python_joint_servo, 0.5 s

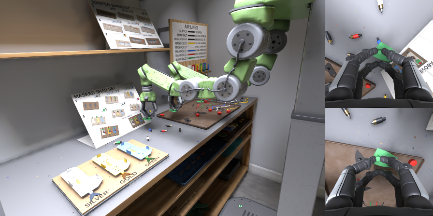R joints -20 16 44 55 115 154 126, 556 -25 91, 1 0 -100, 99 15 1, 6, tips 18 -13 146, 18 10 146, -18 6 145, -18 -5 145. L joints -3 19 52 38 54 -140 -87, 607 172 90, 0 0 -100, 81 59 0, 6, tips 18 12 146, 18 -10 147, -18 -6 146, -18 6 146. Torso joints 672. Base. Camera -101 878 439, 62 -73 -29, -77 -64 -6
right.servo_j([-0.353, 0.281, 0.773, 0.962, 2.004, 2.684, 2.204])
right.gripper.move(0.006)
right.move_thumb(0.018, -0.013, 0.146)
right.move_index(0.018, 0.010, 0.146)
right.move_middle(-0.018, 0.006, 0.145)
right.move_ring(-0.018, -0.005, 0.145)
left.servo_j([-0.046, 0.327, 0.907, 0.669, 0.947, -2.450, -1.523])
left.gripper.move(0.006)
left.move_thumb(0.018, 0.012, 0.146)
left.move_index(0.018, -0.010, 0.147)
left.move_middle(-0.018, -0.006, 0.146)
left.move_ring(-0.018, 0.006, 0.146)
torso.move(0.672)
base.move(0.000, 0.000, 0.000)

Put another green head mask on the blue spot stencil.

right.servo_j([-0.352, 0.279, 0.775, 0.962, 2.003, 2.685, 2.202])
right.gripper.move(0.000)
right.move_thumb(0.018, -0.001, 0.142)
right.move_index(0.018, -0.007, 0.138)
right.move_middle(-0.018, -0.008, 0.138)
right.move_ring(-0.018, 0.008, 0.138)
left.servo_j([-0.048, 0.326, 0.909, 0.669, 0.948, -2.450, -1.521])
left.gripper.move(0.000)
left.move_thumb(0.018, 0.008, 0.145)
left.move_index(0.018, -0.003, 0.144)
left.move_middle(-0.018, 0.000, 0.144)
left.move_ring(-0.018, 0.000, 0.144)
base.move(-0.007, 0.128, 0.068)
